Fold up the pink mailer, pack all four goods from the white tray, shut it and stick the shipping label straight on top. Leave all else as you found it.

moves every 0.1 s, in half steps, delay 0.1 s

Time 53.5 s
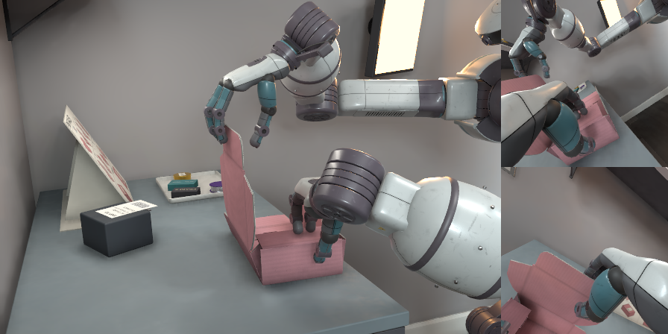C513 R495545515479598495405478479045t521525653i530591655m506591655e543543630 L524589485488589543522545414052t521478653i530406654m506405655e633598429

R565504513e500498516 L498508498496500498500
R565506513e501500514 L494512499492502497500
R563512512 L490518501486502495500
R555514512 L486520503483504494500m500505499
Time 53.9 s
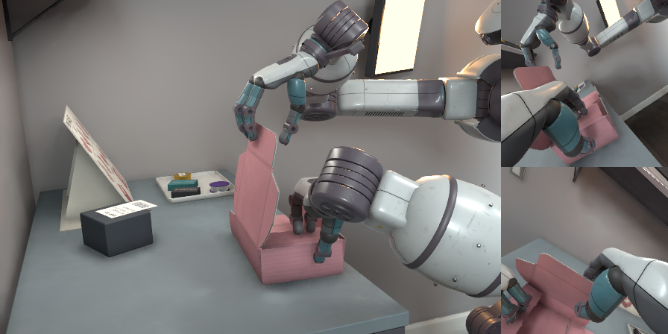C513 R510546518479598495405478479045t521525653i530591655m506591655e543543633 L523590485489590542522543412052t521478653i530406654m506406654e632597429

R545514511e501490514 L486522503483504494500
R526508505e501482512 L488520501
hold
L496516496496498498500m499502501
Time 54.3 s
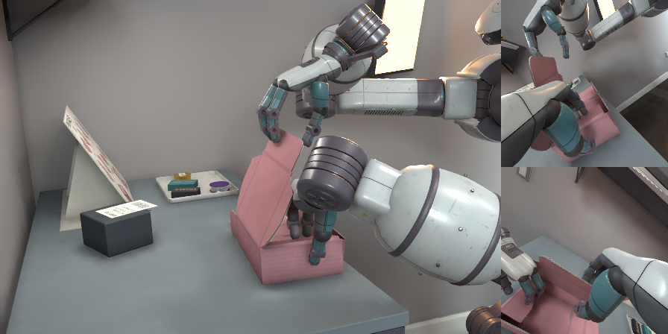C513 R519548520479598495405478479046t521525653i530591655m506591655e543542636 L521591486492594534520535408051t521478653i530406654m506408653e627594430

R498502498 Lm499501501
Ri501499500 Lm499501501
Lm499501501
Rm500499499 L496514500496498498500t500498500i500501500m500500501
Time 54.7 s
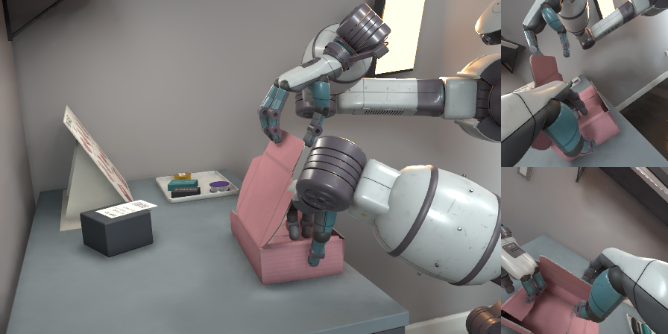C513 R520548520480598496405479479046t521525653i530591655m506591655e543542636 L521591486492594533520534408051t521478653i530406654m506408653e627594430

Ri500498500 L491520505488498495500t500495500i500504500m500499501
L485528513483500494500m500499501
Rm500498500 L489532509479500494500t500496500i500499500m500499501
Rm500499500 L496524502481500494500t500496500
